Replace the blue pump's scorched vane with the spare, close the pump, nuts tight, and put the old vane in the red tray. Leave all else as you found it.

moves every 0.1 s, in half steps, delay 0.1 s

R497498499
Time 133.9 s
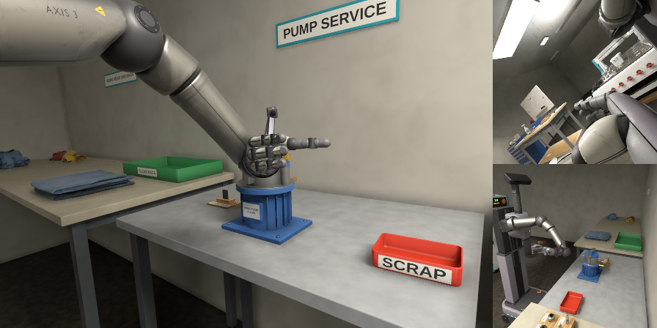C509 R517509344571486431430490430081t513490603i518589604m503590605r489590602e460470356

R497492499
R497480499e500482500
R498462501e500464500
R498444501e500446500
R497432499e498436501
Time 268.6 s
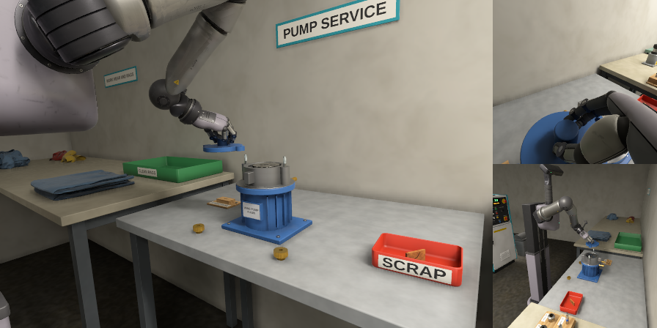C509 R484512451512572569599500483024t512520604i520556606m505557605r492536548e498435393

R613482440e546492365
R603494443
R587504450
R562512465
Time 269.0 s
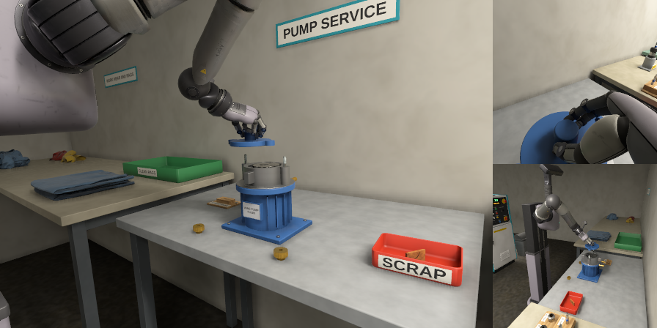C509 R503509442512572568598501483024t512520604i520556606m505557605r492536548e506432371

R532520481
R510522492
hold
hold
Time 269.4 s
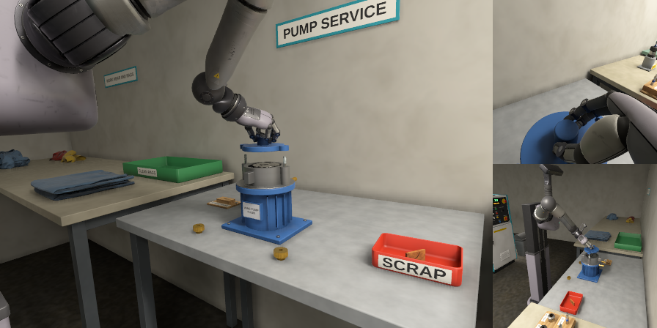C509 R509513439512572568598500483024t512520604i520556606m505557605r492536548e509434364

hold
hold
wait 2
Rt504517496i498491497r500501499
R496496501
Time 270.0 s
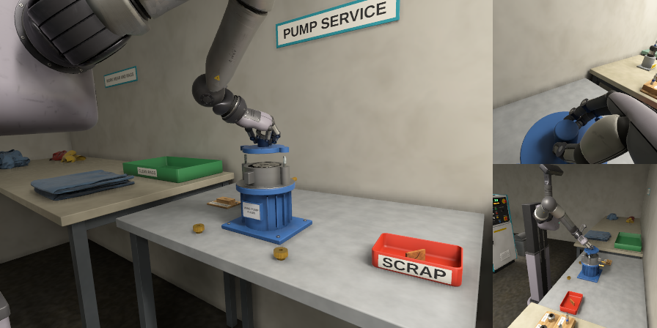C509 R509514439512572568598500482024t512520604i520556606m505557605r492536548e509435364

hold
hold
R496496501
hold
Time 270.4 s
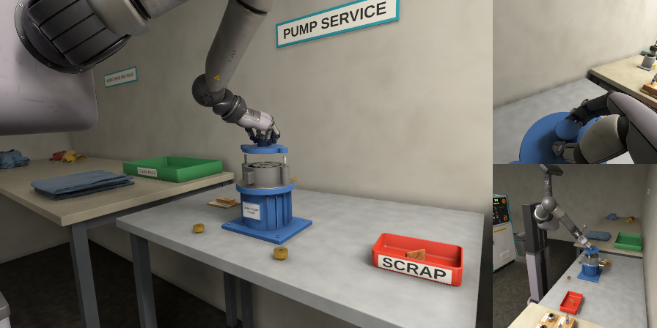C509 R509514439512572568598500482024t514520605i519556605m505556605r492537547e509435365

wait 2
R497500499499498498500
R500502500497494497500
R500506500496492495500t501517495
R500504500496492495500
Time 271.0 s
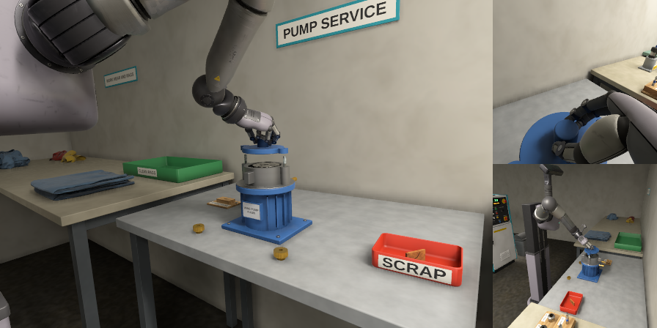C509 R509514439511573568599499484024t514520605i519556605m505556605r492537547e509435365

hold
R497500499
hold
hold
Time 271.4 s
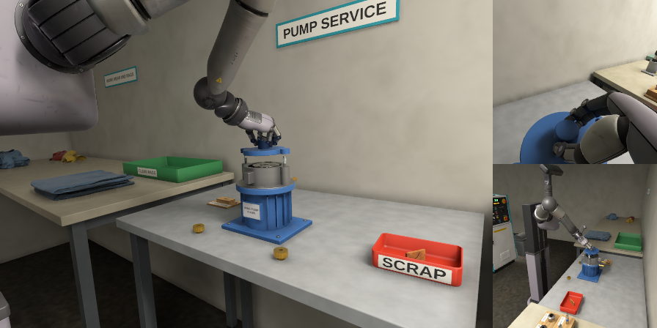C509 R510515439511573567599497487024t512520605i519556605m505556605r492537547e509435365

hold
R498496501500502500500
R498498501498504501500
R498498501499506503500
R496498501
